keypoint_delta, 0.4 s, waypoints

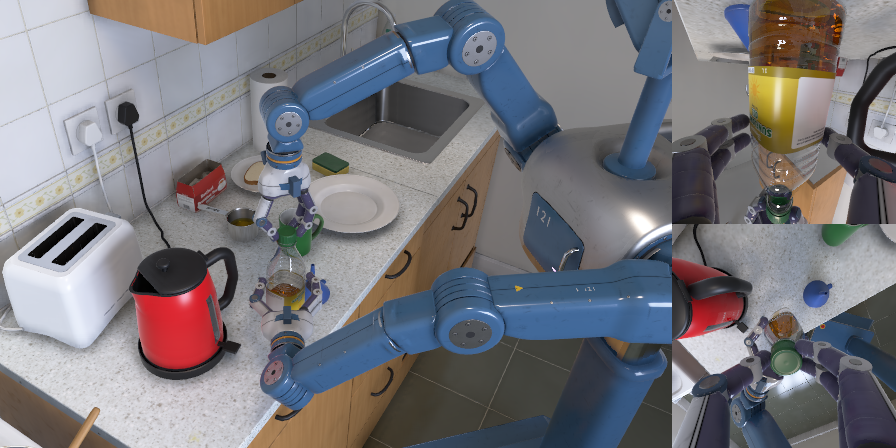R -66 674 860, 0 100 0, 85 0 53, 26, tips 0 -21 145, 12 20 146, -12 24 147. L -64 800 852, -8 -1 100, -100 0 -8, 75, tips 0 47 146, 12 -45 147, -12 -45 147. Camera 942, 2 61 79, 100 -4 0

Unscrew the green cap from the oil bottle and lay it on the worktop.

R500499500513500508488500492t500523490i500483494m500478492 L500500500505499500496499499t500503500i500508500m500508500
